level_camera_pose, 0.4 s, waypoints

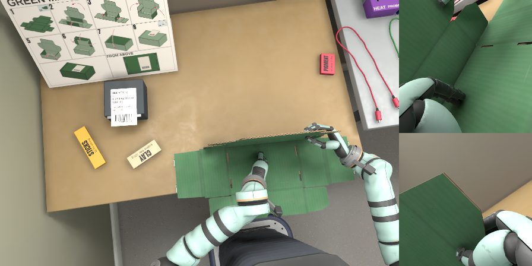R 301 880 159, -100 0 -7, -7 -3 100, 0, tips 14 45 100, 18 56 104, 4 58 105. L 171 975 72, 1 100 -2, -31 -2 -95, 81, tips 13 11 103, 18 -89 104, 3 -90 105. Base. Camera 1810, 0 98 20, 100 0 0
R575720290400500493493497600000t500500500i500500500m500500500 L543744268501600498469498405081t500500500i500500500m500500500 B500500500

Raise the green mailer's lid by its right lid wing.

R576723284400503491491476597000t500505498i500494498m500497499 L542745268500600499469499405081t500499500m500500501
